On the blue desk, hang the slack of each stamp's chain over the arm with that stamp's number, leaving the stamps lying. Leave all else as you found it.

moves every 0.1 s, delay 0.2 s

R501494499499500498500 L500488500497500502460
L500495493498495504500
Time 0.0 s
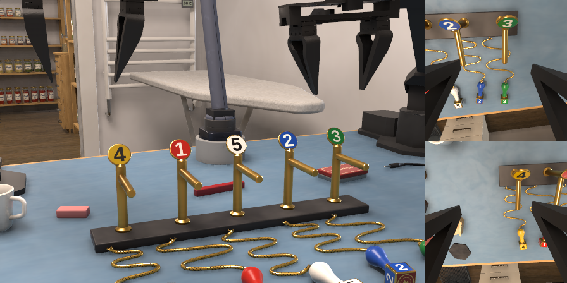C513 R463513381498600501594501534066 L537519406501600502594498533066

L499507482498488507500
L499522472500479509500
L500539466503472510500
L498545464505468511500
L494545465505467512500
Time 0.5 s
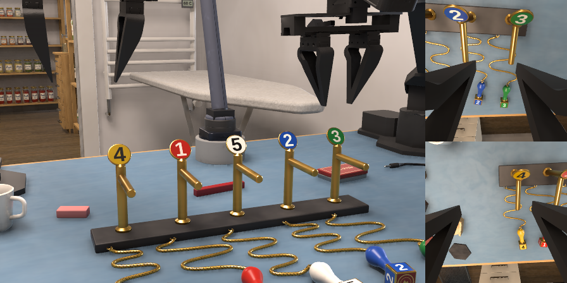C513 R463513381499600501594501534066 L536524402496600503589502545033

L491545468506467512500
L489546472506467512500
L490544478507471510500
L491538486506475508500
L494526492505483505500
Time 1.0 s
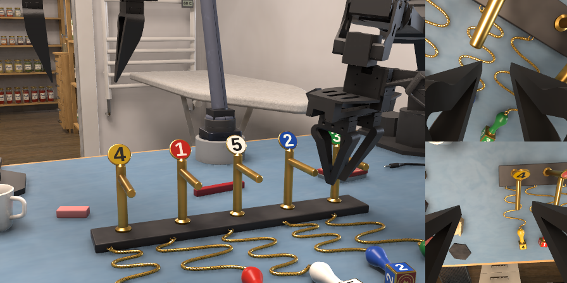C513 R463513381499600501594501534066 L535544391483598508563505578026

L495511495
hold
L499495497
hold
hold
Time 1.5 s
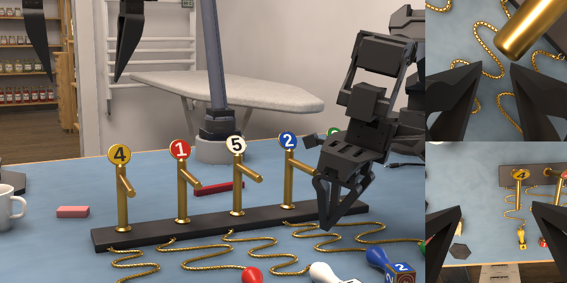C513 R463513381499600501594501534066 L533558389476596511544500590026

L498487497498498502500
L495484498498498503500
L493486500
L492491501
L493498501498500502500
L494502501498501502474
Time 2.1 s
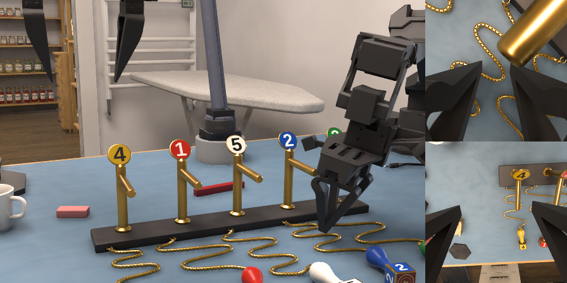C513 R463513381499600501594501534066 L532559389475596512542500591026

L494501501
L494501500498501502500
hold
hold
hold
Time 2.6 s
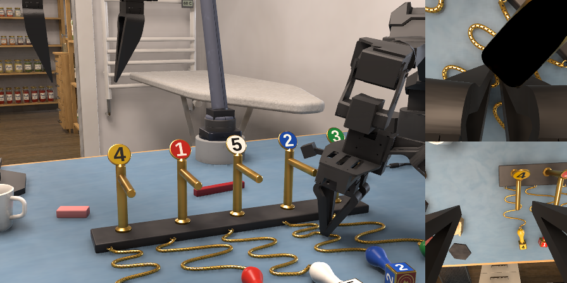C513 R463513381499600501594501534066 L532561390474596512542500591003

hold
L498489494497502502500
L503471487493505502500
L497449481486512504500
L486426478476520507500
L477416487473528508500
L471411504474534507500
